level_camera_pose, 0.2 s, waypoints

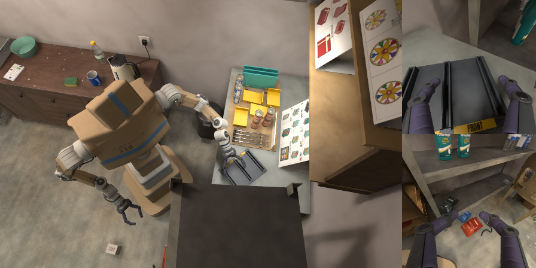R -402 1521 171, 61 52 -59, -67 -6 -74, 40, tips 0 -29 146, 0 28 147. L 191 1424 445, 37 58 -73, -89 1 -45, 114, tips 0 65 147, 0 -65 147. Base. Camera 2306, -1 90 44, 100 1 0
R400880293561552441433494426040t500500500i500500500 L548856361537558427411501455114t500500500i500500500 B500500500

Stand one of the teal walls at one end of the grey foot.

Rt500501500i500501499 L547852367536559428410503457098t500492499i500510499
